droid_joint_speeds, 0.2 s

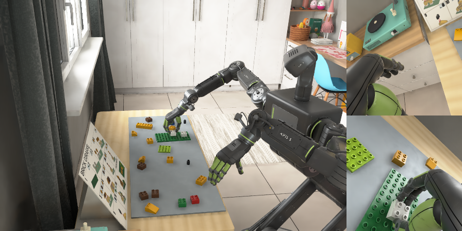R joints 45 105 -72 101 88 -26 15, 364 -574 50, 0 1 -100, 98 -20 0, 26, tips 14 25 124, 24 65 125, 7 66 125, -10 43 56, -22 42 51. L joints 102 51 -80 118 72 -89 66, 470 178 249, -1 1 -100, -100 0 1, 96, tips 15 12 123, 21 -106 124, 4 -106 125, -13 -107 122, -28 -104 102. Torso joints 304. Base. Camera 1023 1035 911, -35 -85 -40, -93 37 1

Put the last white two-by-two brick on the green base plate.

[-0.04, 0.00, 0.00, 0.05, -0.27, 0.02, 0.37, 0.89, 0.005, 0.005, -0.005, -0.001, -0.005, -0.005, 0.000, 0.000, 0.000, 0.000, 0.000, 0.000, 0.000, 0.000, 0.000, 0.00, 0.00, 0.00, 0.00, 0.00, 0.00, 0.00, 0.00, 0.000, 0.000, 0.000, 0.000, 0.000, 0.000, 0.000, 0.000, 0.000, 0.000, 0.000, 0.000, 0.000, 0.000, 0.000, 0.000, 0.000, 0.000, 0.00]
